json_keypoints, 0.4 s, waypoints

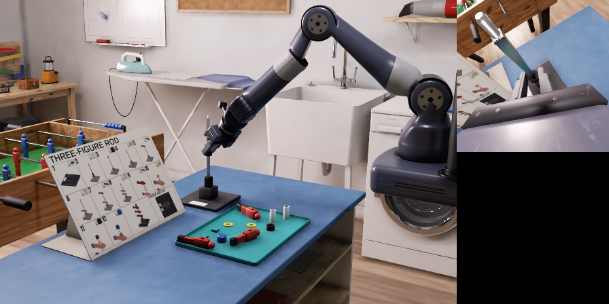R 719 118 922, 69 -17 -71, -24 -97 0, 24. Base. Camera -308 1640 1407, 51 -82 -26, -85 -53 0
{"arm": {"points": [636.4, 138.5, 1006.9, 723.9, 139.6, 922.0, 713.5, 97.2, 921.9]}, "base": [0.0, 0.0, 0.000]}

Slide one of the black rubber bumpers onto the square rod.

{"arm": {"points": [635.6, 138.3, 953.6, 723.1, 138.5, 868.9, 713.3, 98.2, 868.8]}, "base": [-0.1, 0.0, 0.000]}
